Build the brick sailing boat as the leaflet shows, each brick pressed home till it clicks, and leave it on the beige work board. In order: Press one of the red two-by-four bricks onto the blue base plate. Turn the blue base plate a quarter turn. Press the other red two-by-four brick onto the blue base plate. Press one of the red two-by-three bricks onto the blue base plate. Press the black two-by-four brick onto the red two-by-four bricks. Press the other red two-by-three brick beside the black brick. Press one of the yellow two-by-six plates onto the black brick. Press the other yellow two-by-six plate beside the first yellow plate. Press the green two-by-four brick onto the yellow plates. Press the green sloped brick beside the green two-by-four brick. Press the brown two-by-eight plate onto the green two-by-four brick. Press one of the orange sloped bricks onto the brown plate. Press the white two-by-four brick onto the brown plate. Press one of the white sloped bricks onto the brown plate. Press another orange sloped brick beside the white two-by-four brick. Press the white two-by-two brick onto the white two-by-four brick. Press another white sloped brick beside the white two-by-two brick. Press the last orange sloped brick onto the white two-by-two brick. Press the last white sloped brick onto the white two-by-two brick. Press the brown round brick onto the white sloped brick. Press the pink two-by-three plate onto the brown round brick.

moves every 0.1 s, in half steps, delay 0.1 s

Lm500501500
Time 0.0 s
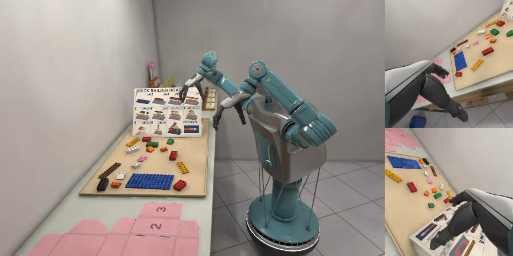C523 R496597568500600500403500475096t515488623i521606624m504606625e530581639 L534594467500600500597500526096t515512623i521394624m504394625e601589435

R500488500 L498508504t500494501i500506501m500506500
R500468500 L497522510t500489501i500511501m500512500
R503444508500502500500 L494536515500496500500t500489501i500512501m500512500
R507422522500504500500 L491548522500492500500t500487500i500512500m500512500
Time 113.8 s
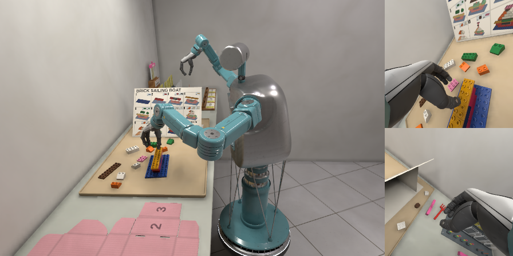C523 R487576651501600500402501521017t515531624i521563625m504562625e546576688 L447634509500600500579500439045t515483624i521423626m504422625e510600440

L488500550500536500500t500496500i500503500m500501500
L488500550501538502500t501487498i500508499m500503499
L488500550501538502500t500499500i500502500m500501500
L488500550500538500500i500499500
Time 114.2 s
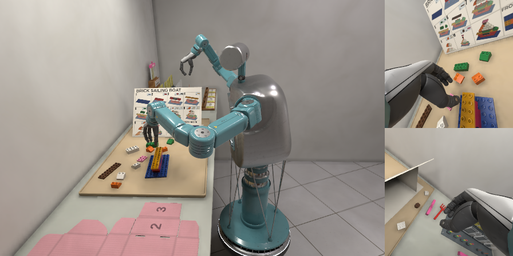C523 R487576651501600500402501521017t515531624i521563625m504562625e546576688 L444634520500600500559500419033t516475624i521429625m505426625e502602448

L488500550500538500500e464498545
L488500550500536500500
L488500550500536500500
L488504550500538500500
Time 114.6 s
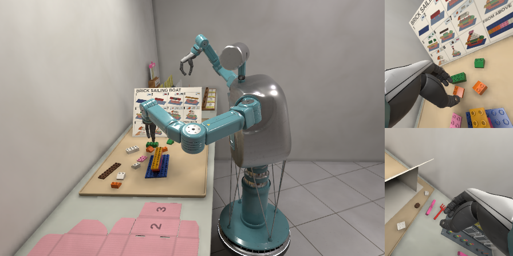C523 R487576651501600500402501521017t515531624i521563625m504562625e546576688 L441634530500600500534500406038t515479624i521427625m505426625e494602459

L488506550500538500500
L489510549500538500500
L490514546501536502500
L493522533501530502500
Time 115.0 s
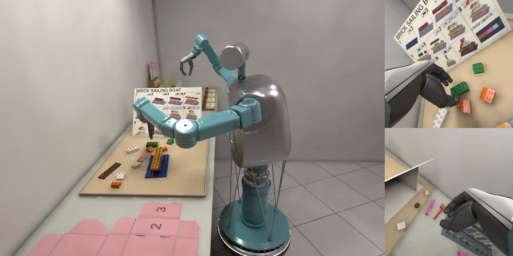C523 R487576651501600500402501521017t515531624i521563625m504562625e546576688 L439635541500600500506500400038t515480624i521427625m505426625e488603472

L495526519500522500500
L496518508500512500500
hold
hold
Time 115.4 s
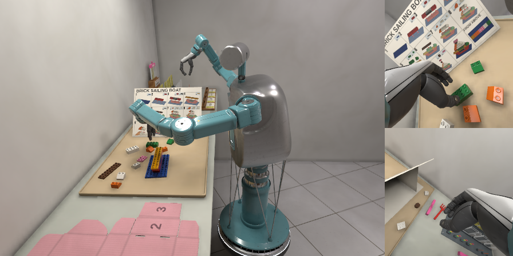C523 R487576651501600500402501521017t515531624i521563625m504562625e546576688 L438639545500600500492500400038t515480624i521427625m505426625e487604477

hold
L500522500
L499542498
L500546497
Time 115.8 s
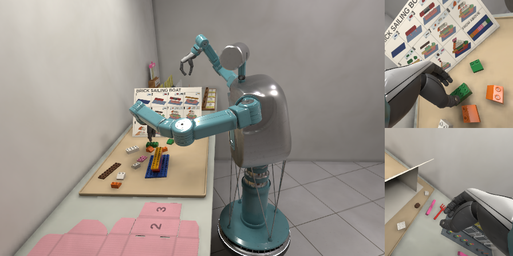C523 R487576651501600500402501521017t515531624i521563625m504562625e546576688 L438644545500600500492500400038t515480624i521427625m505426625e487607477

L499536498t500497500i500503500m500503500
L500528500t500495500i500505500m500505500
L500520500i500505500e502502496
L500510500t500496500i500505500m500505500
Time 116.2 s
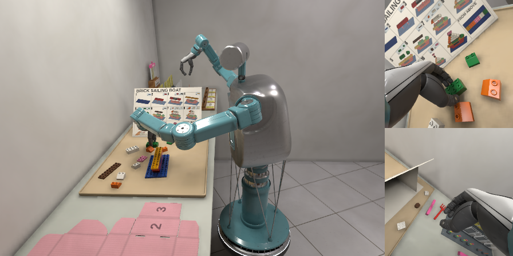C523 R487577651501600500402501521017t515531624i521563625m504562625e546576688 L438650545500600500492500400031t515476624i521430625m505430625e488609477

Lt500496500i500501500m500505500
Lt500498500i500502500m499500500
Lt500493498i500505499m500501499
Lt501487496i500509497m500503498
L500498500500498500500t501486496i500510497m500504498
L502482499500492500500t501486497m500505499
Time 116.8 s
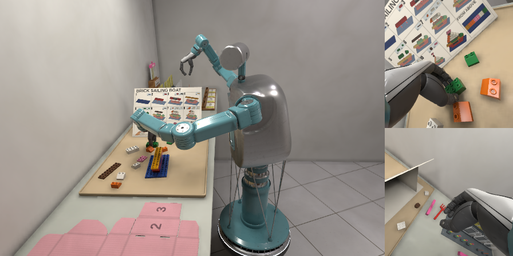C523 R487576651501600500402501521017t515531624i521563625m504562625e546576688 L438651545500600500492500400027t515474624i521432625m504431625e488609477

L500462497500486500500
L501454494500476500500
L504454489500466500500
L507458480500462500500
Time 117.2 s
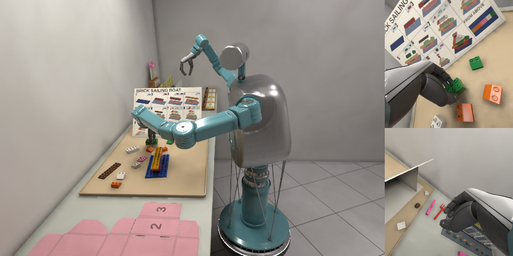C523 R487576651501600500402501521017t515531624i521563625m504562625e546576688 L438643544500600500506500400027t515474624i522432625m504431625e489605471

L508464474500462500500
L510472467500464500500
L511478461500464500500
L511486459502462499500
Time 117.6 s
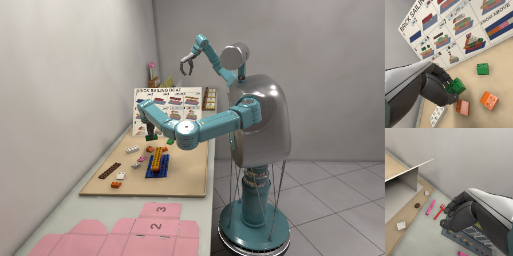C523 R487576651501600500402501521017t515531624i521563625m504562625e546576688 L440636538500600500534500406027t515474624i522432625m504431625e493602461

L513492457502462499500
L514496456499464498500
L514498456499464498500e529486460
L511498456500462500500
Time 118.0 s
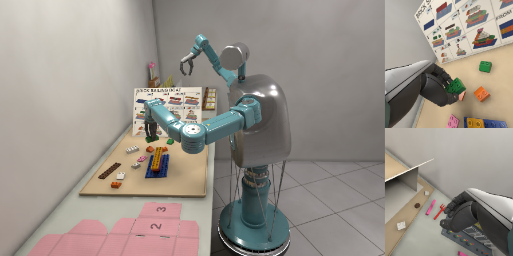C523 R487576651501600500402501521017t515531624i521563625m504562625e546576688 L443634528500600500559500419027t515474624i522432625m504431625e499601451

L513498455500462500500
L514500456499462498500
L513502457499462498500
L513500457500464500500
